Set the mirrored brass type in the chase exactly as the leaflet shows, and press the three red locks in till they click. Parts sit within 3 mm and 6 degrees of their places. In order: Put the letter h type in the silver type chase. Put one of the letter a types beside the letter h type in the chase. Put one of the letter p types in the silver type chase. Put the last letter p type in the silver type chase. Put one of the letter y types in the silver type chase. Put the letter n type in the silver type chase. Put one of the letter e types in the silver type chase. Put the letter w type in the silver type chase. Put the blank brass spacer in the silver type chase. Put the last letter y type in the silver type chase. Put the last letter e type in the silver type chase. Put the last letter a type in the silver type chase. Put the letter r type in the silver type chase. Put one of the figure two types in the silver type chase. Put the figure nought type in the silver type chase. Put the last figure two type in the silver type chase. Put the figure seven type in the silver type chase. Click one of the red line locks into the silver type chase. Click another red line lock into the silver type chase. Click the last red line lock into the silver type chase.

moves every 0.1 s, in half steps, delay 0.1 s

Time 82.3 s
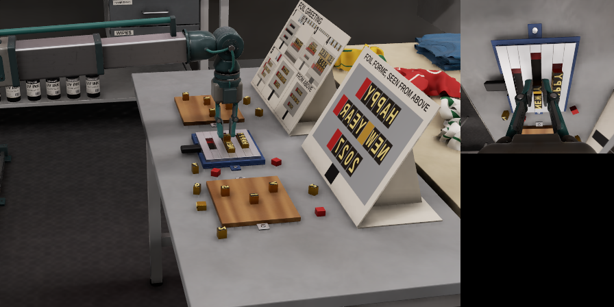C525 R505692698500600500598500520017e480635692

R501510496
R500508498
hold
R500502500500500500510
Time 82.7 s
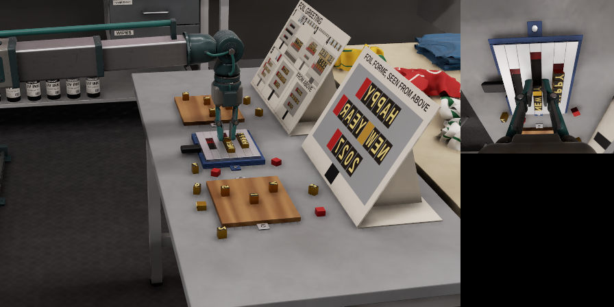C525 R505693697500600500598500520017e480637692

hold
hold
hold
hold
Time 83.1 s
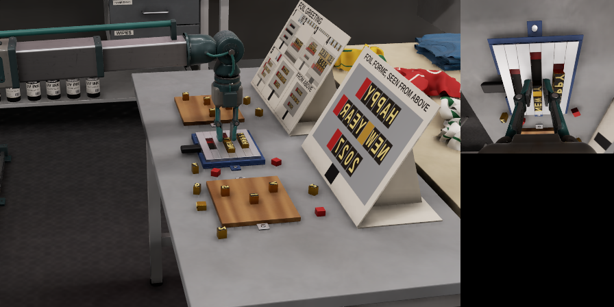C525 R505694697500600500598500520026e480637692

hold
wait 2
R500486500
R499470504
R503442515500496500500
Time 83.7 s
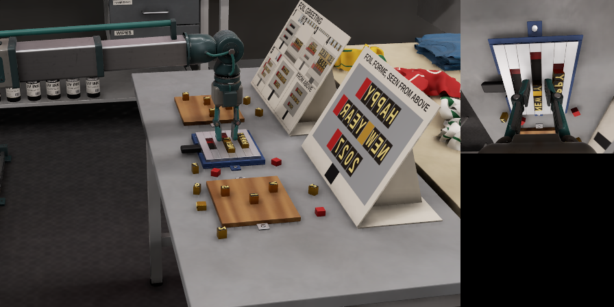C525 R505693697500600500598500520027e480637692

R507422534500490500500
R514422568500480500500
R519438602500472500500
R527464634500464500500
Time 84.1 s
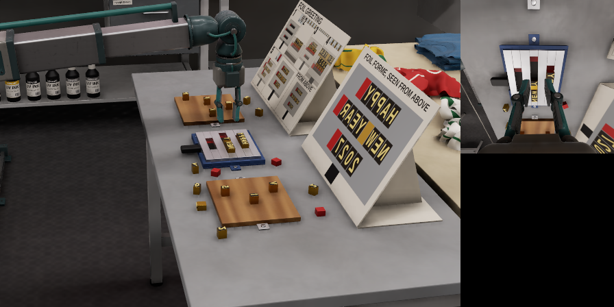C525 R506681704500600500596500526027e481627696

R531484652500460500500
R533496662500456500500
R533500664500454500500
R532500666500454500500
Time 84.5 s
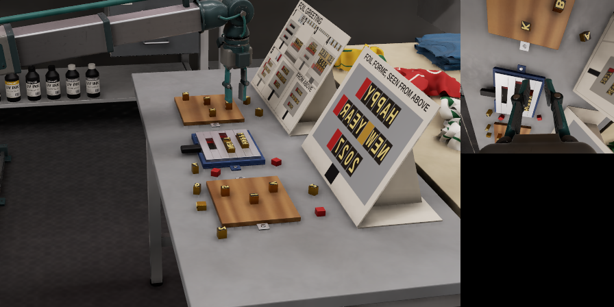C525 R511678729500600500588500548027e487623717

R533500664500456500500
R533502664502456500500
R531508662502456500500
R528526647502460500500
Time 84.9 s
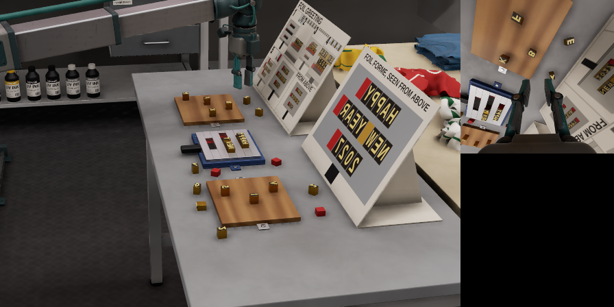C525 R517678756500600500573500569027e493623742

R523546625500466500500
R517564585500476500500
R510568551500486500500
R505556524
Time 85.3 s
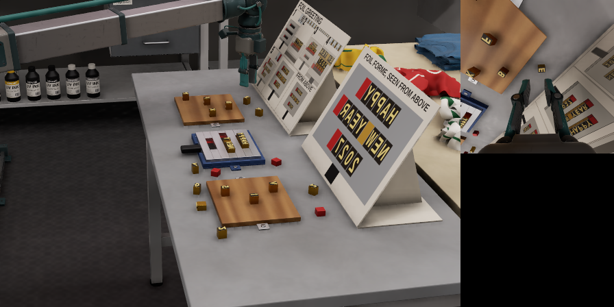C525 R520685776500600499559501581027e498628762

R502536511
R500520502
R500510500
hold
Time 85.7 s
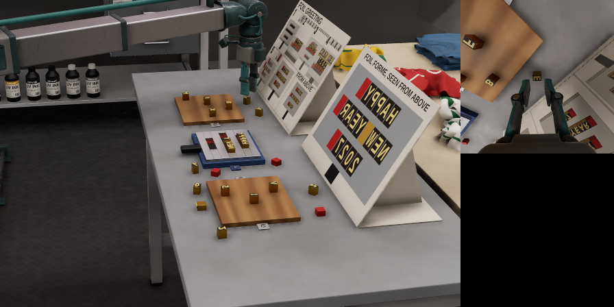C525 R521692778500600500557500582027e499635765

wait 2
R500510500
R500518500
R500524500
R500522500
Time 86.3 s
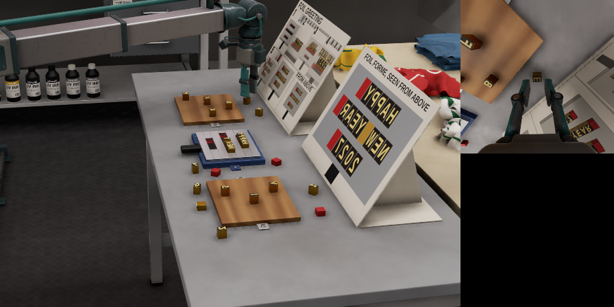C525 R521693778500600500557500582027e499637765

R500516500
R500510500500498500480
R500506500
hold
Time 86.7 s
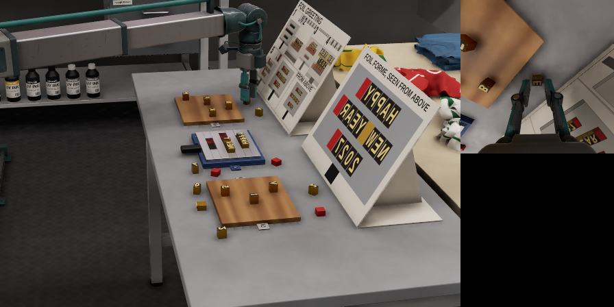C525 R521696778500600500557500582027e499640765

hold
hold
hold
R500498500
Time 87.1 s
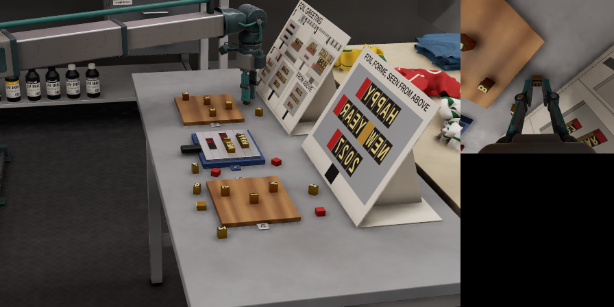C525 R521697778500600500557500582017e499640765

R500486500
R498468498
R498436491500494500500
R496410481500484500500
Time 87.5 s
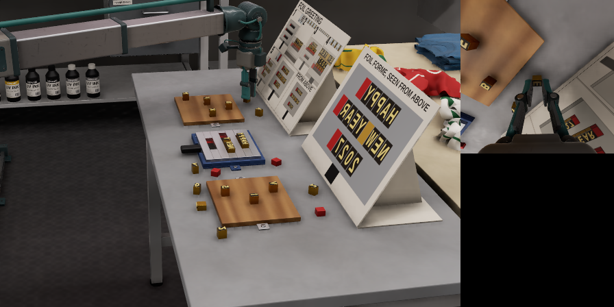C525 R521694777500600500557500582017e499638765

R492402460500464500500
R487416438500444500500
R479444414500422500500
R477472397500408500500
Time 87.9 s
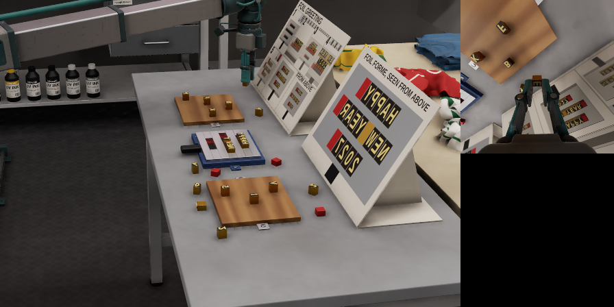C525 R519679770500600500537500593017e498625760

R475490386500400500500
R473498384500396500500
R473500384500396500500
R473500386500394500500
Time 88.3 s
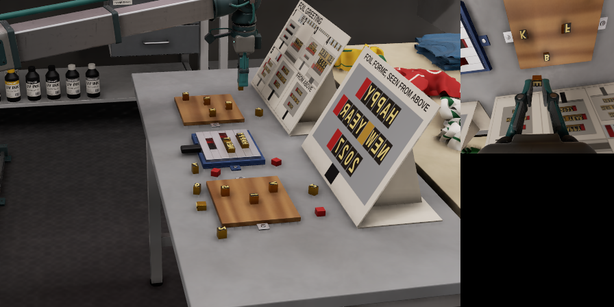C525 R515677752500600500481500598017e493622743

R473500384498394500500
R473500384498394500500
R473500384498394500500
R475500384500396500500
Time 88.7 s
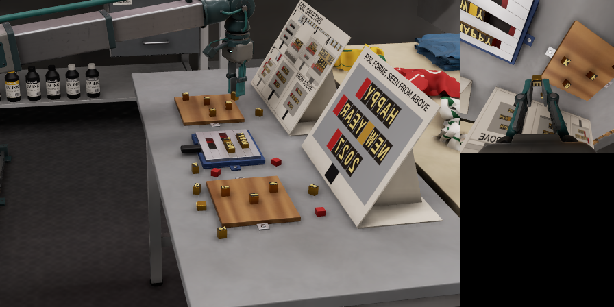C525 R511677733500600500429500570017e488622726

R475502384500396500500
R475506384500396500500
R476522393498402500500
R477540405498412500500
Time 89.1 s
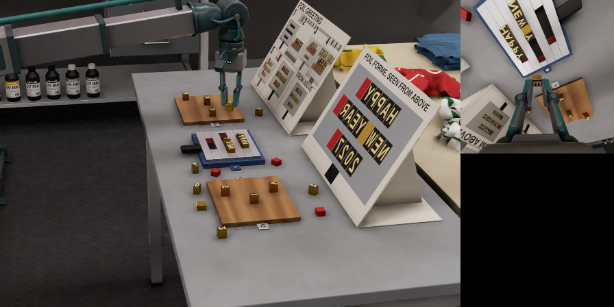C525 R506677713500600501402500518017e483623708

R484558431498436500500
R491566457500460500500
R496554479500480500500
R498538491
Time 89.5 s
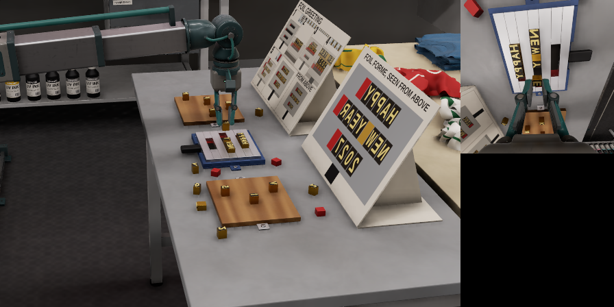C525 R504687702500600500402500483017e480630697

R498520500
hold
R500504502
hold
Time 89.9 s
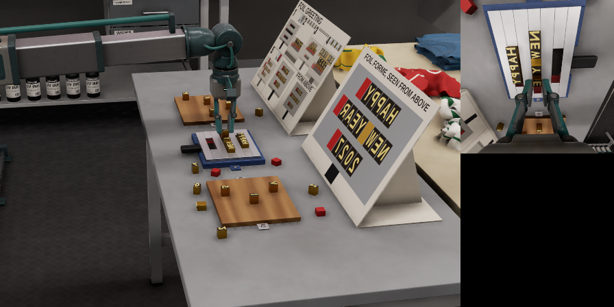C525 R504690702500600500402500480017e479634696

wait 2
R500500498
R501502496
R501504494
R501508494
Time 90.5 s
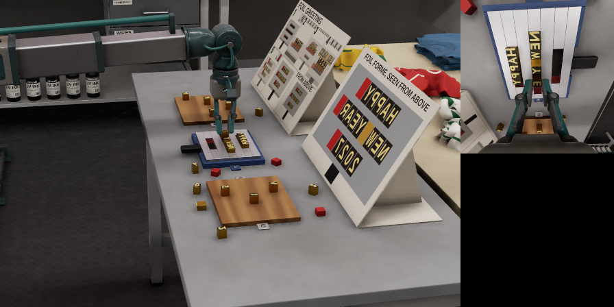C525 R504691702500600500402500480017e479635696

R501510496
R500512498
R500512498
R500510498
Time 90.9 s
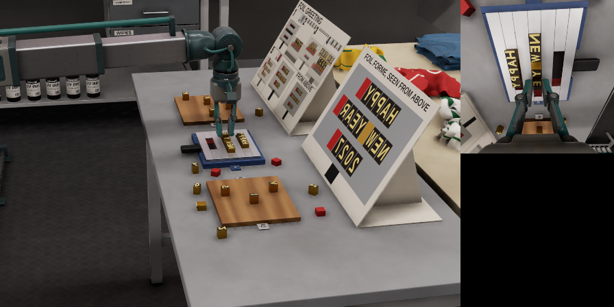C525 R504692701500600500402500480017e479636695

R500508498
hold
R500502498500500500510
hold
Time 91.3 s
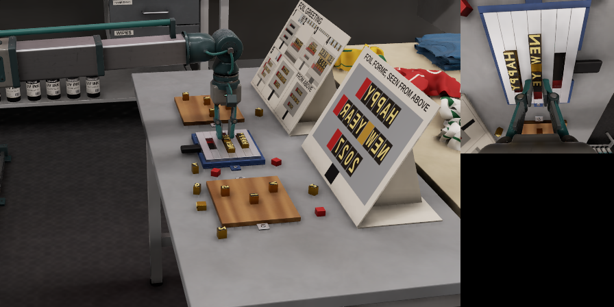C525 R504694701500600500402500480017e480637695

hold
R500500500
hold
hold
R500488502
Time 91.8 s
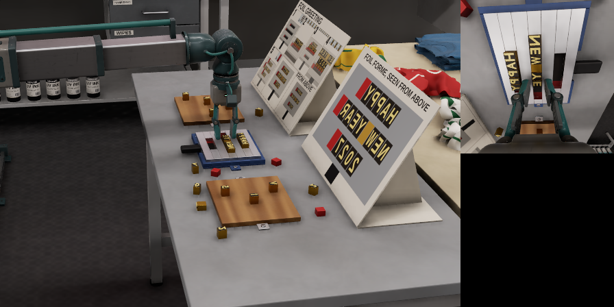C525 R504694700500600500402500480027e480637694

R501472504
R505446513500506500500
R513428527500512500500
R525426554500524500500
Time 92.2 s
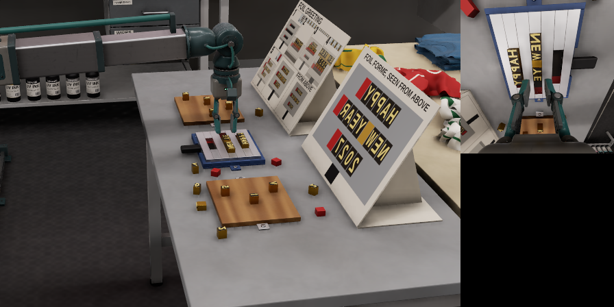C525 R504688702500600500402500482027e480634695

R536438583500536500500
R550464611500550500500
R558482631500558502500
R562496642500564502500
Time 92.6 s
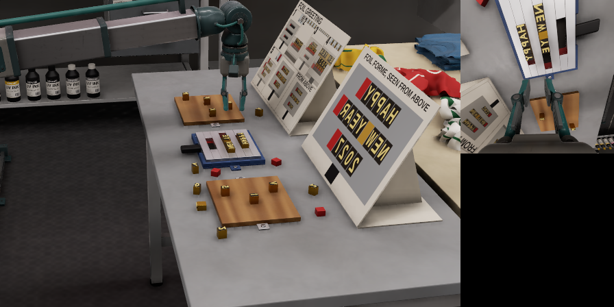C525 R509679713500600500400500499027e485624706

R563500646500564500500
R563504644500564500500
R562510640500562498500
R554530624500556500500
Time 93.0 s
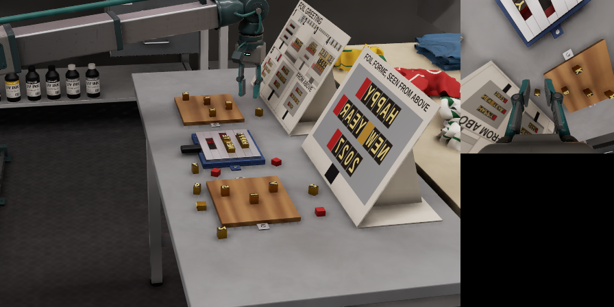C525 R521679739500600500408500539027e497624727

R544550599500546500500
R529562565502530500500
R517562536502516498500
R505548517
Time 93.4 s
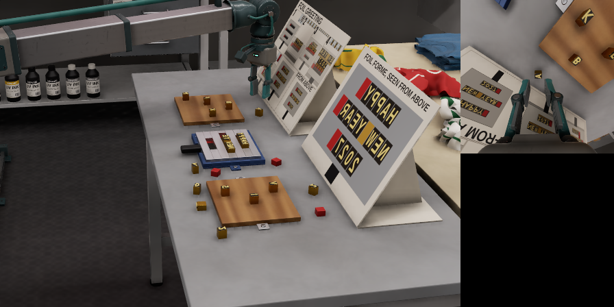C525 R528687755499600500420500561027e505630744

R501530506
R500516502500502500500
hold
R500504498
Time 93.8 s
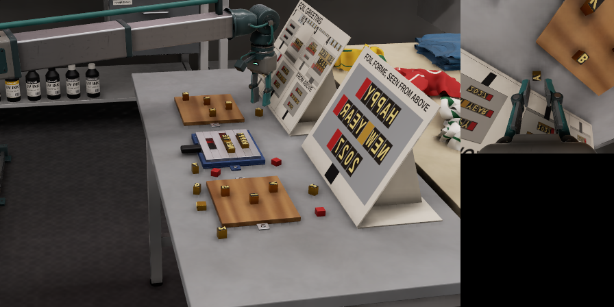C525 R528692757500600500422500562027e506635746

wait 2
R500500500
hold
R500508500
R502516500
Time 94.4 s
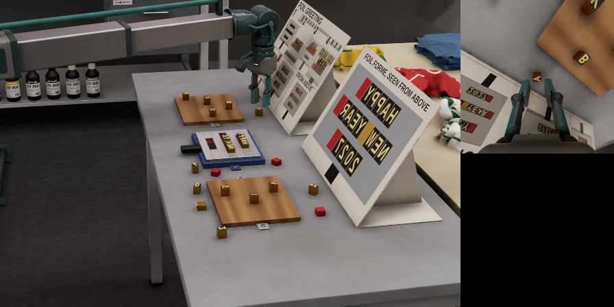C525 R528692756500600500422500562027e506636746

R502524500
R502522500
R500516500
R500510500500500500480
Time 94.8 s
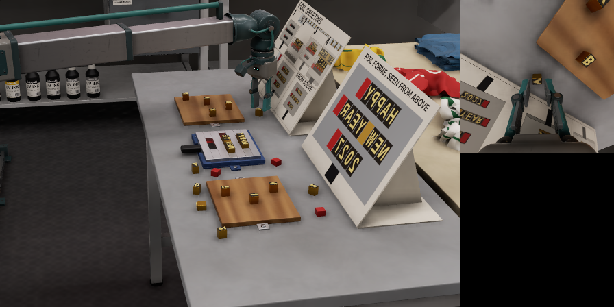C525 R529696756500600500422500562027e506639746

hold
hold
hold
hold
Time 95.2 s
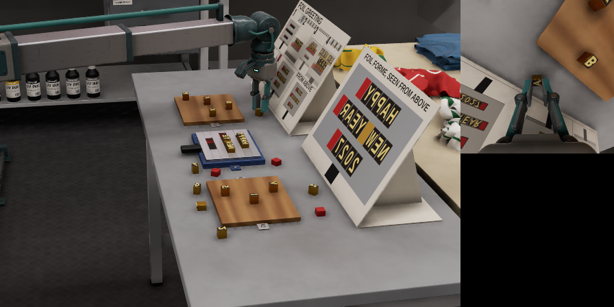C525 R529696756500600500422500562018e506640746

hold
R500498500
R500488500
R498474498500498500500
R496446491500496500500
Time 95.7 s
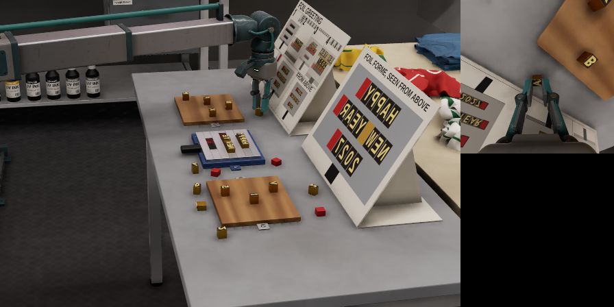C525 R529696756500600500422500562017e506639746

R490422481500490500500
R480414459500480500500
R467422436500470500500
R452446406500456500500
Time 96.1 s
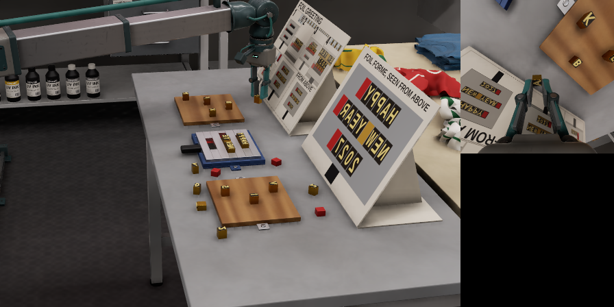C525 R527684752500600500418500557017e505630743

R442472386500444500500
R436488370500436500500
R431498363500434500500
R431502361500434500500
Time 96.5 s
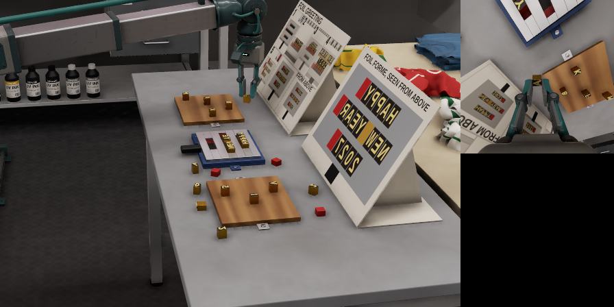C525 R517679734500600500404500528017e496624727

R432508365500434500500
R439524381498440500500
R449540401498450502500
R467552436498466502500
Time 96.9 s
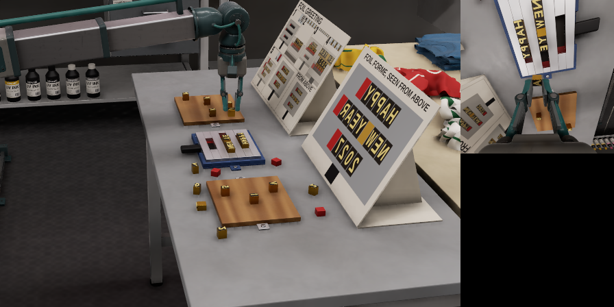C525 R506681712500600501400500492017e484625706

R482554461
R493542484500492500500
R497530493
hold
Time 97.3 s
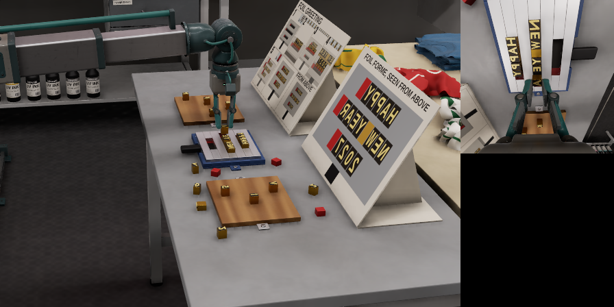C525 R503689705500600500402500481017e479633699

R500508500
hold
hold
hold
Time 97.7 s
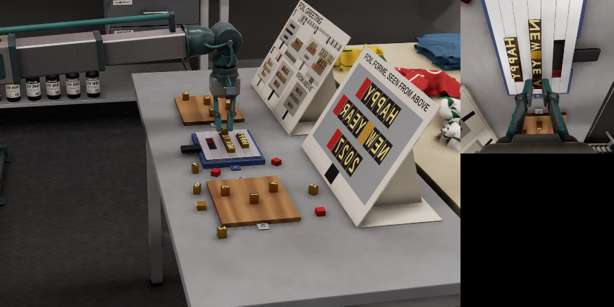C525 R503690705500600500402500480017e479634699

hold
R500500498
R501502496
R501506496
R501510496
R500512498
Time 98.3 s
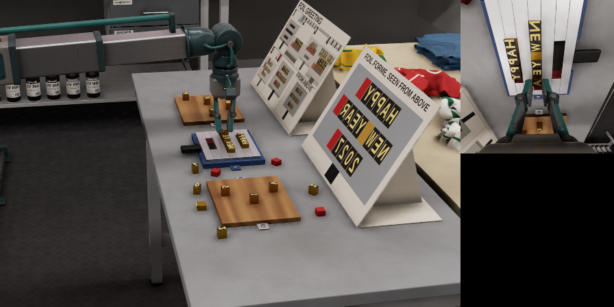C525 R503691705500600500402500480017e479635698

R498512498
R500512498
R500510498
R500506498
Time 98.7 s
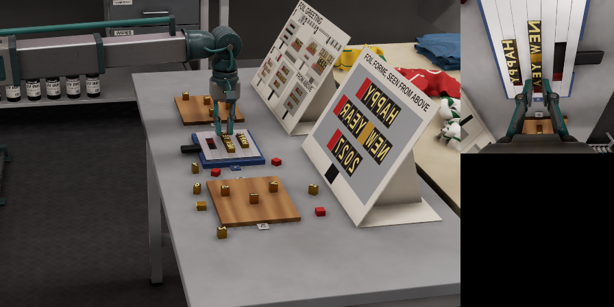C525 R503693704500600500402500480017e479637698

hold
R500500498500500500510
hold
hold
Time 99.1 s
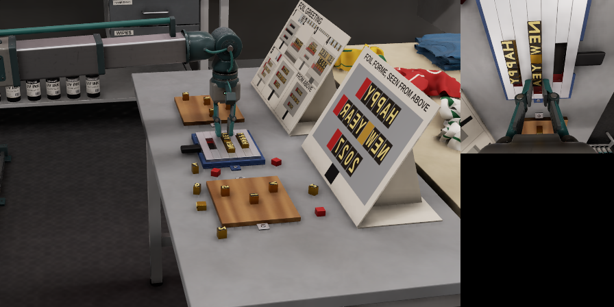C525 R503694704500600500402500480021e479637698

hold
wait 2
R500488500
R498470498500502500500
R496440489502506500500
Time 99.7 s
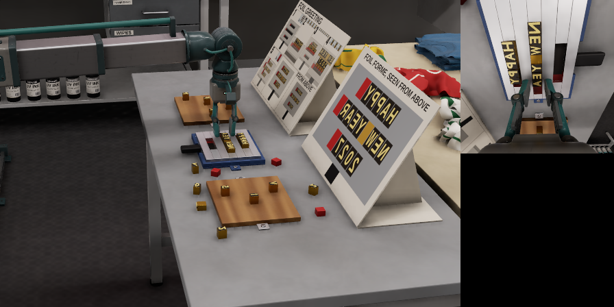C525 R503693704500600500402500480027e479637698

R495420474504514501500
R489418445510530500500
R485432415516546501500
R478458381523564499500
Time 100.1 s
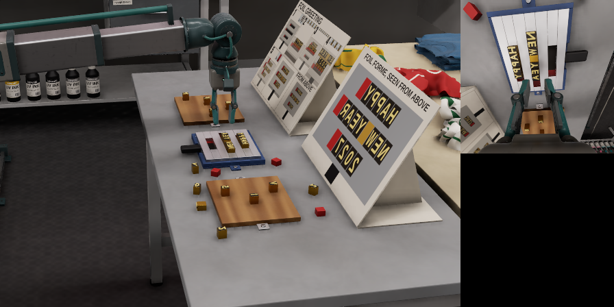C525 R503682700500600502401500488027e479627693

R475480358525576497500
R472494345528584494500
R472498341529588490500
R473500339527588487500
